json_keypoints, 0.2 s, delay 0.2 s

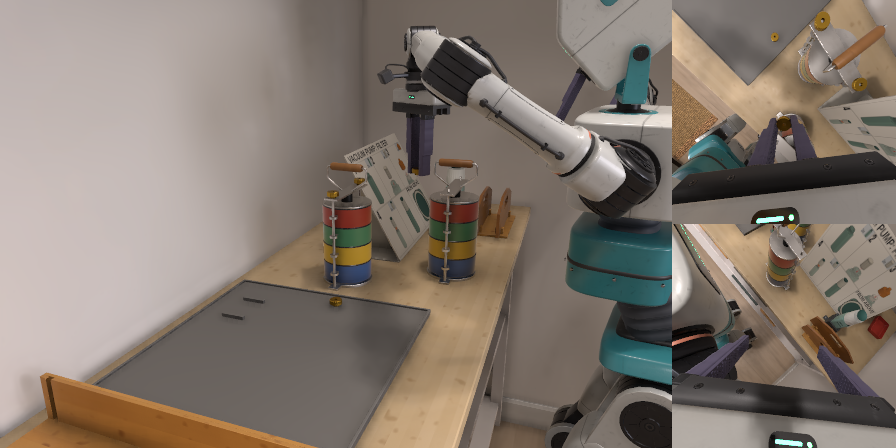R 198 -265 1198, 34 20 -92, 78 -61 15, 128. L 443 128 1131, 0 0 -100, 91 -41 0, 25. Base. Camera -53 1204 1376, 53 -80 -30, -84 -55 -2
{"right": {"points": [157.4, -288.8, 1308.4, 140.2, -219.5, 1186.8, 255.3, -309.7, 1209.2]}, "left": {"points": [442.9, 127.6, 1251.3, 463.0, 118.9, 1131.2, 422.2, 137.2, 1131.4]}, "base": [0.0, 0.0, 0.000]}

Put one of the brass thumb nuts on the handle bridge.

{"right": {"points": [157.4, -289.1, 1308.4, 140.2, -219.6, 1187.0, 255.4, -309.8, 1209.2]}, "left": {"points": [433.7, 32.9, 1282.8, 443.4, 30.5, 1162.8, 423.8, 35.7, 1162.9]}}
